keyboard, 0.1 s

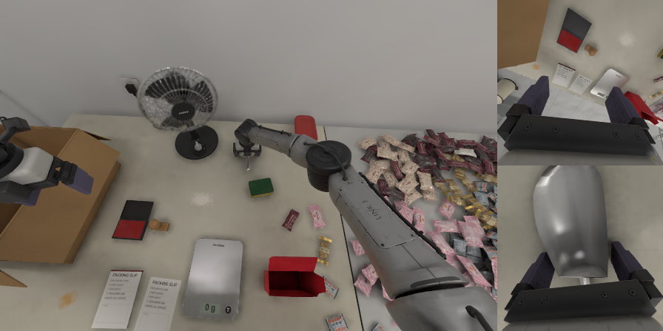R -6 686 476, 0 99 15, 100 0 3, 94. L -392 344 144, 0 100 0, 97 0 24, 94. Base. Head -14 60. Camera 706, 0 86 51, 100 0 0

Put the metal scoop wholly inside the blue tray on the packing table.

R> x40
